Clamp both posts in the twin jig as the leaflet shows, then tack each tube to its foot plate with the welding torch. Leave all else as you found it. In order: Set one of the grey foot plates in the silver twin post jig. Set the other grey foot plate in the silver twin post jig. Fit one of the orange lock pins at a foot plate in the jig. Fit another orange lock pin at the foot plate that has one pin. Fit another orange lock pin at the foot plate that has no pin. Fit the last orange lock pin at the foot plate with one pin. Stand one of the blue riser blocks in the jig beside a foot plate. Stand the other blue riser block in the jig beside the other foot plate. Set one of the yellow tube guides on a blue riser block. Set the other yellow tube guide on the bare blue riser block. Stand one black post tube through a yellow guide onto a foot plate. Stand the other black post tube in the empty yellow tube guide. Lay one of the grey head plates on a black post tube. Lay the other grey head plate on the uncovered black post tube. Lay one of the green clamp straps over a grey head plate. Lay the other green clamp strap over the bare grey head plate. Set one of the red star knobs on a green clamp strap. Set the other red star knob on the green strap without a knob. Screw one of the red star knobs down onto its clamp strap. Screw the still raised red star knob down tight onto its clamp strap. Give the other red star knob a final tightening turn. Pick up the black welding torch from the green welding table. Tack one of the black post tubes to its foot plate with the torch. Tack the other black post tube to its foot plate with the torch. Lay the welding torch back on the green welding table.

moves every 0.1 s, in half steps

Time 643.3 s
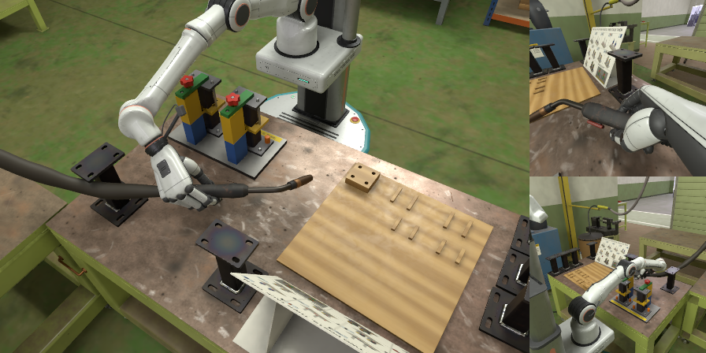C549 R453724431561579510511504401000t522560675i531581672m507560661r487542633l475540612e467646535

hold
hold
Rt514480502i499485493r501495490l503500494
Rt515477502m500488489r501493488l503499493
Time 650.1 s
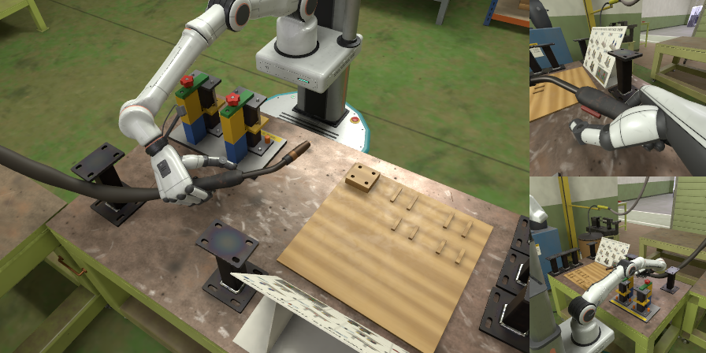C549 R453725431560579510511504401000t606525655i527546643m510539607r489539599l473542589e467645535

R505468493490490507500
R508454489484482512500r500502501
R510448488481478516500
R510446488479478517500
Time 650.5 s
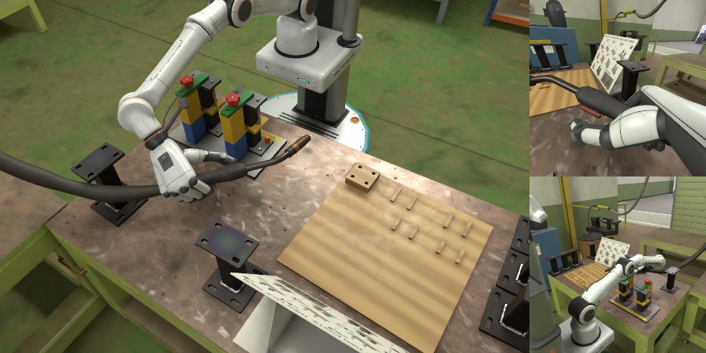C549 R454717428551586507523494403000t606525655i527546642m510539607r489539599l473542589e469642535

R510444488478476518500m500499492
R510444488477476516500
R510446488477476516500
R509448491476476514500
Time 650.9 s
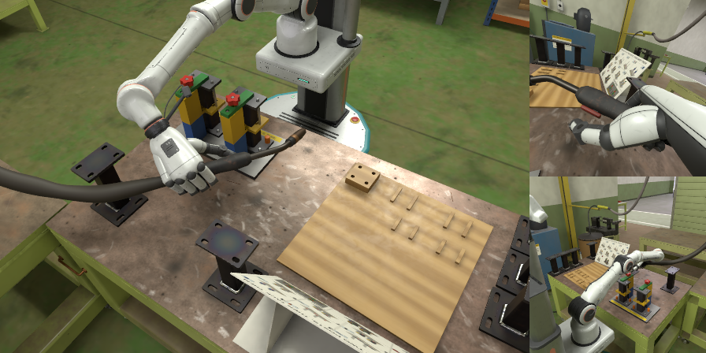C549 R456707425539592499541482411000t606525655i527546642m510539607r489539599l473542589e472638536

R510450493476476514500
R508450494478476513500
R508450494478474515500r500501501l501502498
R508454494478474515500
